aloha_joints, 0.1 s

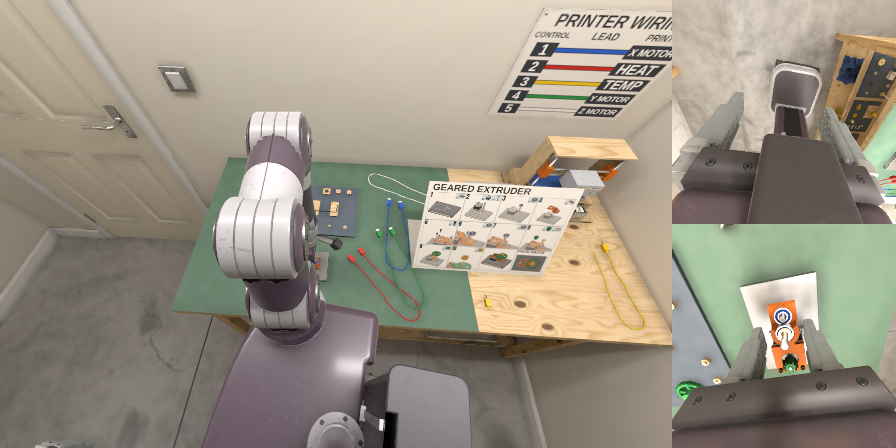R joints 80 6 74 99 -16 2 -70, 99 -407 922, -1 0 -100, -12 99 0, 46. L joints -7 0 50 94 0 35 7, 387 145 1072, 0 0 -100, 0 -100 0, 94. Torso joints 840. Base. Head -79 58. Camera -47 -69 1701, 10 -52 -85, -98 -18 0
[-0.130, 0.002, 0.878, 1.645, 0.001, 0.616, 0.129, 1.00, 1.388, 0.104, 1.285, 1.725, -0.284, 0.029, -1.226, 0.49, 0.840, 0.000, 0.000, 0.000, -1.386, 1.015]

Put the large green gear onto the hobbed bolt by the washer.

[-0.130, 0.002, 0.878, 1.645, 0.001, 0.616, 0.129, 1.00, 1.391, 0.100, 1.240, 1.773, -0.279, 0.030, -1.234, 0.49, 0.840, 0.000, 0.000, 0.000, -1.386, 1.015]
